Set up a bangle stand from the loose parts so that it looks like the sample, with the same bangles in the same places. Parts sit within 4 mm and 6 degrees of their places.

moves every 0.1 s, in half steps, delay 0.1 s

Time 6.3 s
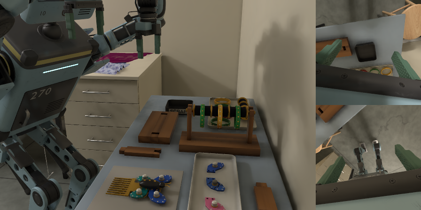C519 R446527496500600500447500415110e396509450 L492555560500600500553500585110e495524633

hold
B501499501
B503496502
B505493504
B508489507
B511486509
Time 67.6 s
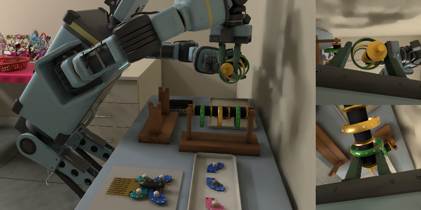C519 R552552481500600500587500451029e488524447 L568555505520482404478403513070e536563632

hold
L500500500500500500517
hold
hold
hold
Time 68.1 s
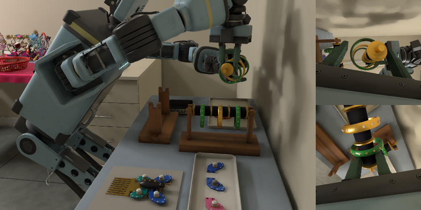C519 R552552481500600500587500451029e488524447 L568555505520482404478403513087e537563632

hold
hold
L498500505
L495502516
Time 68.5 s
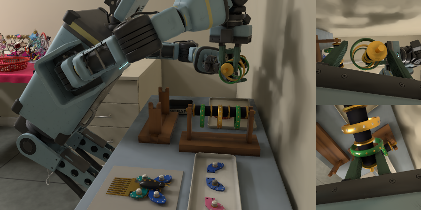C519 R552552481500600500587500451029e488524447 L568555505520482404478403513087e536563633

R498500501 L493504533
R494500501 L489506556
R486500503500498500500 L492504575e485504574
R477500503500496500500 L500500589e480494581
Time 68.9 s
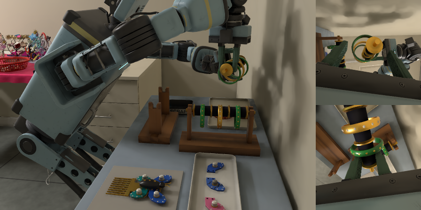C519 R551552481500600500587500451029e487524446 L566556516521482404478403513087e534564644

R466502505500494500500 L512492594e478462582
R457504505502492499500 L527484597
R446504506503490501500 L531478583
R437504509501490502500 L524482557
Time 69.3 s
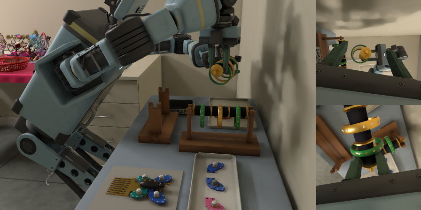C519 R542553482500600500590500457029e482525441 L571553536520482404478403513087e529553660

R430506508501488502500 L514492531
R423508510501486502500
R419508510501486502500e456504469
R417508511501486502500
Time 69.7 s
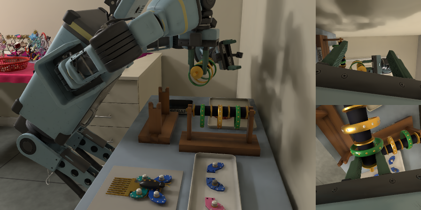C519 R526555484500600500594500465029e473527434 L573552540520482404478403513087e528550662

R419506510503486501500
R419506510503486501500
R423508510500486500500 L500500500
R429512511500488500500
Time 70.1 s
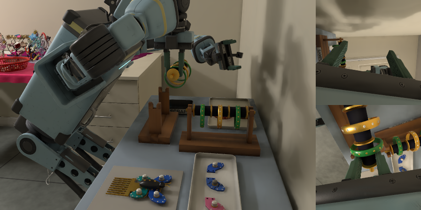C519 R508556486501600500597499476029e464529428 L573552540520482404478403513087e528550662

R441518509501490502500
R457526505501492502500
R472534504501494502500
R488540502e489514492
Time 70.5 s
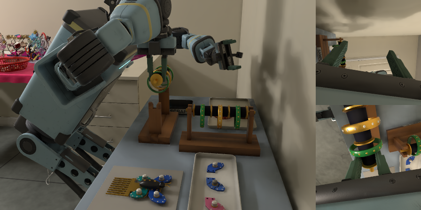C519 R498562487500600500598500482029e460532425 L573552540520482404478403513087e528550662

R496540502e489510492
R500536500e493510495
R500526500502500499500e495512496
R500516500
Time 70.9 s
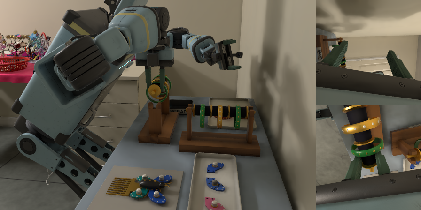C519 R498569487500600500598500482029e458534424 L573552540520482404478403513087e528550662

R501506502
hold
R500500500
hold
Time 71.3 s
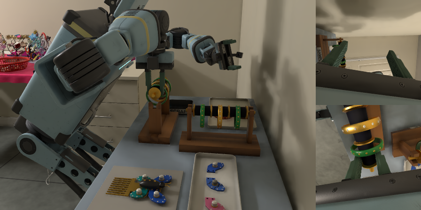C519 R498571487500600500598500482029e458535424 L573552540520482404478403513087e528550662

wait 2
R501508497506500499500
R502518495510500497500
R502522495
R502522499503500501500
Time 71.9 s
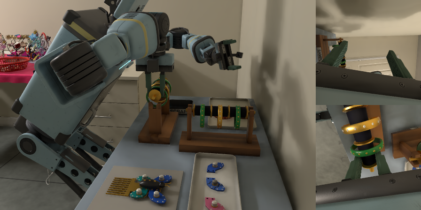C519 R498573487501600504598500482029e456537422 L573552540520482404478403513087e528550662

R501522502
R500520500
R500516500
R498514501
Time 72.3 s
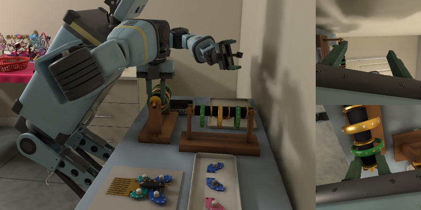C519 R499578486500600504598500482029e455540422 L573552540520482404478403513087e528550662

R498510501
R500504500
R500502500502500499500
hold
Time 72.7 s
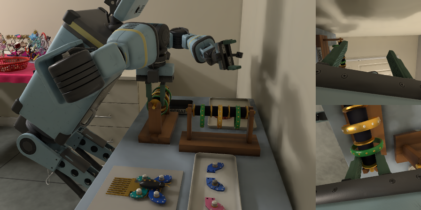C519 R499580486500600504598500482029e455541421 L573552540520482404478403513087e528550662

hold
hold
R500502500500500500540
R500500500500500500540
R500502504502500499540
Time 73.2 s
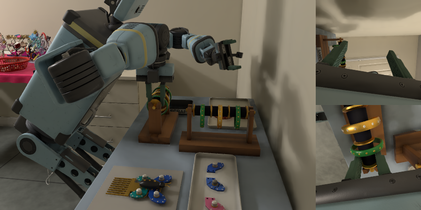C519 R499580486501600504598500482041e455541422 L573552540520482404478403513087e528550662

R500506509502500499534
R503510514
R503514519
R502512517
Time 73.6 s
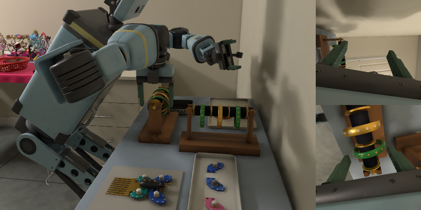C519 R499582489501600505598500482083e457541422 L573552540520482404478403513087e528550662

R501508511
hold
hold
R500500500500500500482
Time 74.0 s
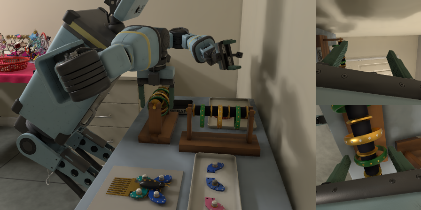C519 R499583491501600505598500482083e459541423 L573552540520482404478403513087e528550662

hold
hold
hold
hold
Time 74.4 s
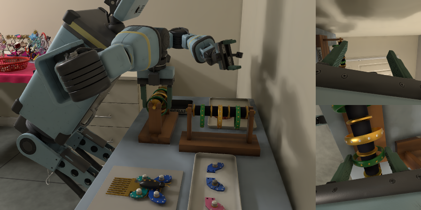C519 R499583491501600505598500482069e459541423 L573552540520482404478403513087e528550662

R501498497500500500493
R499496494500500500504
R498498492
R498502492500500500514
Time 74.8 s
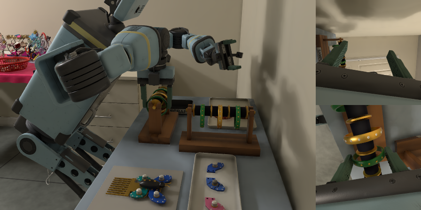C519 R499583490501600505598500482069e458541422 L573552540520482404478403513087e528550662

R499502494
hold
hold
hold
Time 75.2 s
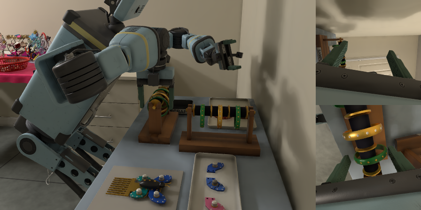C519 R499583489501600505598500482083e457541422 L573552540520482404478403513087e528550662

hold
hold
hold
R500490500
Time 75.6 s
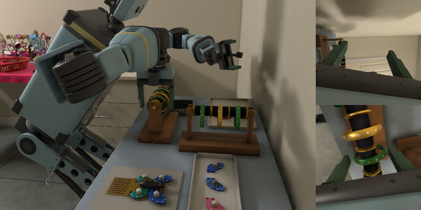C519 R499583489501600505598500482083e457541422 L573552540520482404478403513087e528550662

R500478500
R502458499
R501440497e502472508
R501424493e498466508
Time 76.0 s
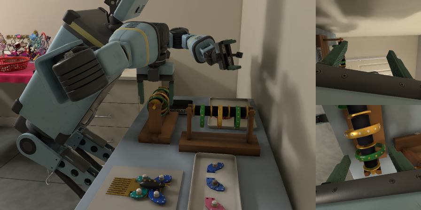C519 R499576489501600505598500482083e457538423 L573552540520482404478403513087e528550662

R499418485
R497418477
R496424472
R498442479
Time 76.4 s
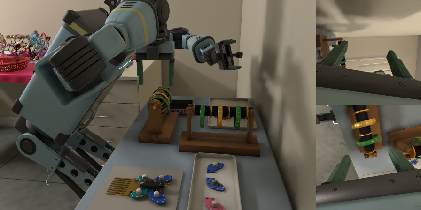C519 R498561486501600505598500482083e456533424 L573552540520482404478403513087e528550662

R500464487
R499484494498500501500
hold
hold
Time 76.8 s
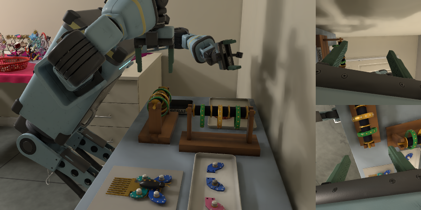C519 R498552482501600505598500482083e456531424 L573552540520482404478403513087e528550662

hold
R502520508
R502542517496500500500
R504570528494502501500e515506503
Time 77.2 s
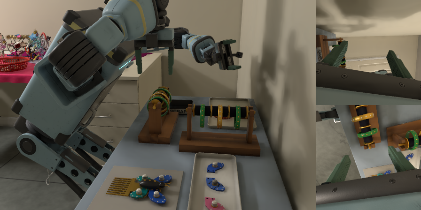C519 R498556484501600503598500482083e457532424 L573552540520482404478403513087e528550662

R505588534494502501500
R502586524
R499576512
R499566503
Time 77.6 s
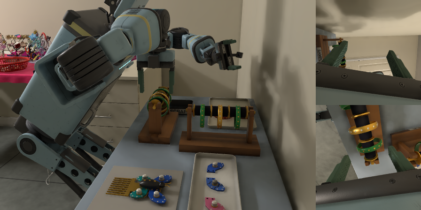C519 R499574489500600500598500481083e460536424 L573552540520482404478403513087e528550662

R499554503
R499538503
R500524500
hold
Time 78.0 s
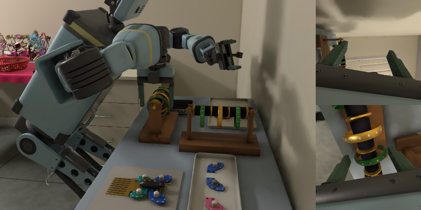C519 R499583489500600500598500481083e460540423 L573552540520482404478403513087e528550662

R500502500
R500500500500500500481
hold
hold
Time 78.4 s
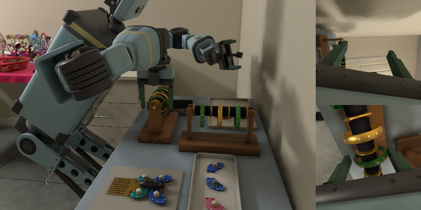C519 R499584489500600500598500481069e460540423 L573552540520482404478403513087e528550662

hold
hold
R500498500500500500492
R499496498
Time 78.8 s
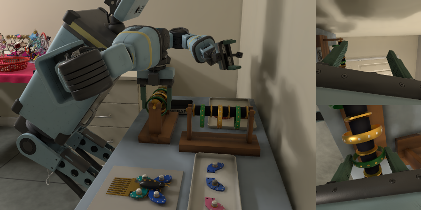C519 R499584489500600500598500481069e460540423 L573552540520482404478403513087e528550662

R500496496
R499498494
R500502496
hold
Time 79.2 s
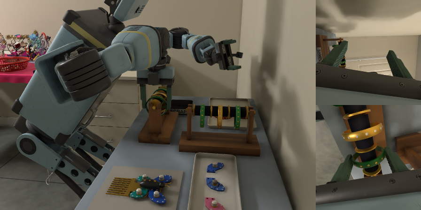C519 R499583488500600500598500481069e459541423 L573552540520482404478403513087e528550662

R500502500
hold
hold
R500500500500500500514
hold
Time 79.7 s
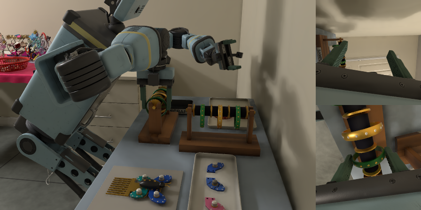C519 R499584488500600500598500481072e459541423 L573552540520482404478403513087e528550662

hold
hold
R500498500
R500490500
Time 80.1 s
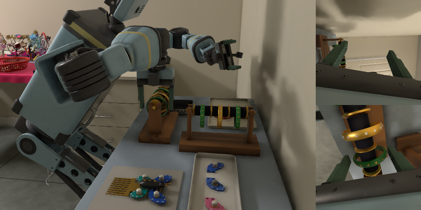C519 R499584488500600500598500481083e459541423 L573552540520482404478403513087e528550662

R500478500
R500458500e501478506
R501440497e498466508
R501426493e495466507
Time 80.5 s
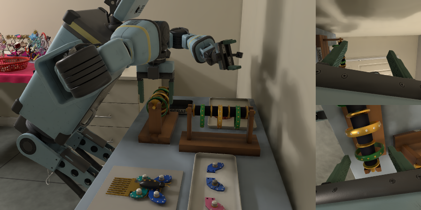C519 R499577488500600500598500481083e459538423 L573552540520482404478403513087e528550662

R499420485e494474506
R497416477
R495424473498500501500
R498442479
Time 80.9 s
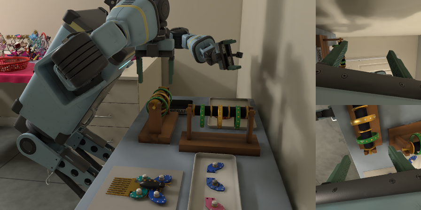C519 R498559484500600501598500481083e457532424 L573552540520482404478403513087e528550662

R500464487
R501484493
R499496498
hold
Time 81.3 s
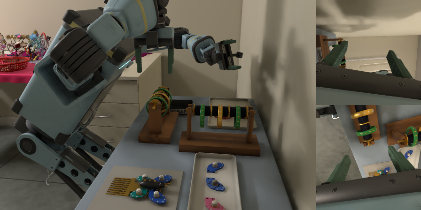C519 R498552482500600500598500481083e457530425 L573552540520482404478403513087e528550662

hold
hold
hold
hold
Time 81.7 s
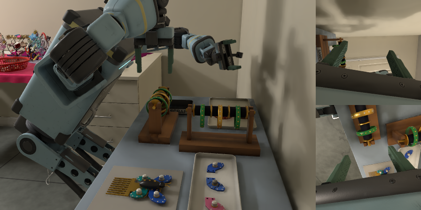C519 R498552482500600500598500481083e457530425 L573552540520482404478403513087e528550662

hold
hold
hold
hold
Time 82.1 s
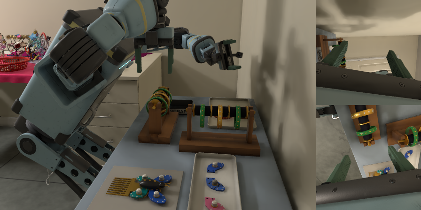C519 R498552482500600500598500481083e457530425 L573552540520482404478403513087e528550662

done
